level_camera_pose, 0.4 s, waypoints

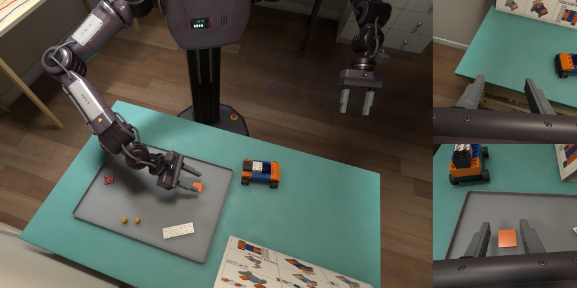R -68 751 305, 77 63 -13, -16 -1 -99, 43. L 437 606 486, -9 64 -76, -99 -1 12, 60. Base. Camera 807, 0 86 51, 100 0 0
R483688326577563487484499401043 L609652371491564424401499512060 B500500500

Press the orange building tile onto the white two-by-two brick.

R483696326577562487483500401043
